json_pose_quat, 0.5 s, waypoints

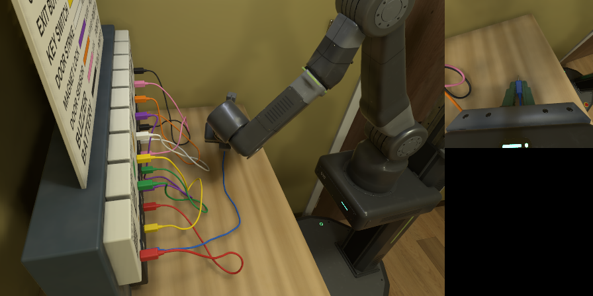R 496 -167 21, -20 -55 -81, -94 33 1, 13. Camera 746 486 643, -26 -69 -68, -96 29 7
{"arm": {"position": [0.496, -0.167, 0.021], "rotation": [0.255, 0.552, -0.775, 0.172], "gripper": 0.013}}

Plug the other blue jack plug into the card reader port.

{"arm": {"position": [0.511, -0.156, 0.150], "rotation": [0.247, 0.576, -0.758, 0.179], "gripper": 0.000}}
